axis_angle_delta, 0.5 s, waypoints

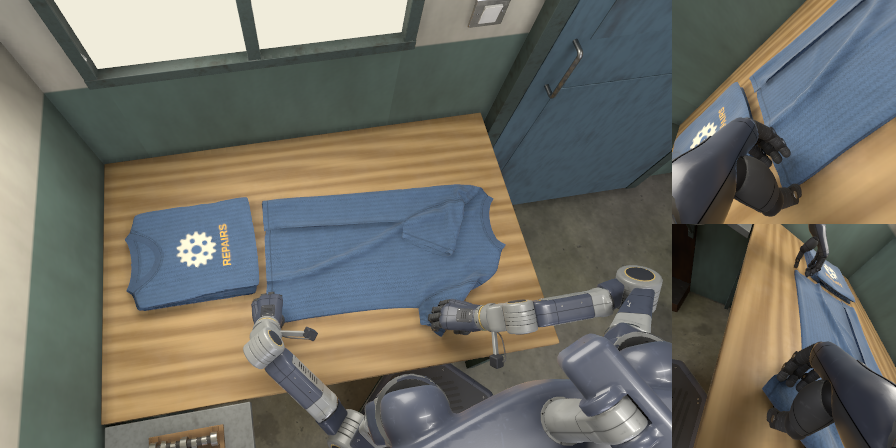R 267 8 40, 0 0 -100, 41 91 0, 36, tips 15 21 125, 21 72 126, 4 72 125, -13 72 122, -28 74 110. L 378 438 35, 0 0 -100, -100 8 0, 36, tips 15 -21 124, 21 -72 125, 4 -72 125, -12 -73 121, -28 -75 109. Base. Camera 83 357 1314, 38 -8 -92, -18 -98 2

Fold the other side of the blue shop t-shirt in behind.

right position: 0.0 0.0 -2.1; rotation: 0.96 -0.26 0.06 0.1; thumb: 0.0 0.1 0.0; index: 0.0 0.0 0.0; middle: 0.0 -0.1 0.0; ring: 0.0 -0.1 0.0; little: 0.0 0.0 0.0
left position: 0.1 0.0 -1.8; rotation: 0.86 -0.37 -0.35 0.6; gripper: 3.6; thumb: 0.0 0.0 0.0; middle: 0.0 0.0 0.0; ring: 0.0 0.0 0.0; little: 0.0 0.0 0.0
base: 0.0 0.0 0.0
